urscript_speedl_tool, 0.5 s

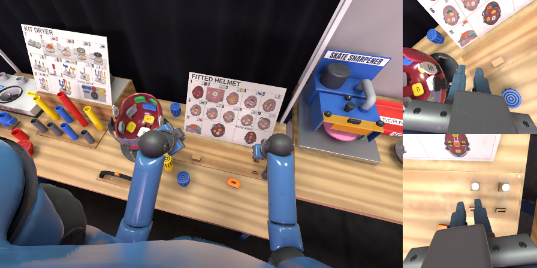R 238 720 380, 2 94 34, 100 0 -4, 18. L -84 617 405, 18 77 61, 55 43 -71, 18. Base. Head 14 56. Camera 838, 0 83 56, 100 0 0

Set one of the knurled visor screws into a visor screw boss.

speedl(in_tool([-0.023, 0.000, 0.064, 0.00, 0.00, 0.00]), a=5) # right
rq_move(207) # right
speedl(in_tool([-0.031, 0.029, 0.052, 0.00, 0.00, 0.00]), a=5) # left
rq_move(207) # left
set_base([0.000, 0.000, 0.000])
set_head([0.00, 0.00])
